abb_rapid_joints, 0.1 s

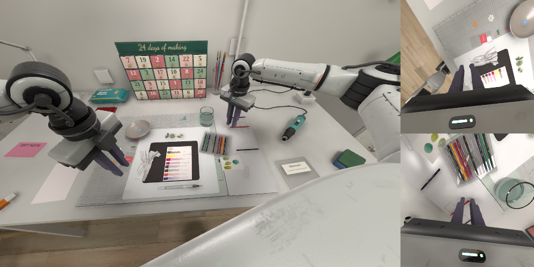R joints 85 55 -90 91 -95 87 -75, 498 -334 48, 1 -4 -100, 93 37 -1, 17. L joints 96 36 -90 112 -84 91 -50, 404 118 118, 0 0 -100, 81 -59 0, 20. Torso joints 267. Base. Head -22 49. Camera 142 -30 484, 61 -25 -75, -38 -92 0
T_ROB_R: MoveAbsJ [85.3,55.3,-89.8,91.4,-94.9,87.3,-75.3], vmax, fine, tool0;
T_ROB_R: g_MoveTo 17.2;
T_ROB_L: MoveAbsJ [95.5,35.6,-89.9,111.6,-84.5,91.2,-49.8], vmax, fine, tool0;
T_ROB_L: g_MoveTo 19.6;
Set_torso [267.3];
Set_base [0.0,0.0,0.0];
Set_head [-22.4,48.8];

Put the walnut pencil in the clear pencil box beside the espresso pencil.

T_ROB_R: MoveAbsJ [84.9,55.5,-89.3,86.8,-94.5,87.1,-71.6], vmax, fine, tool0;
T_ROB_L: MoveAbsJ [95.5,35.6,-89.9,111.5,-84.5,91.2,-49.8], vmax, fine, tool0;
Set_base [-0.1,0.0,0.0];
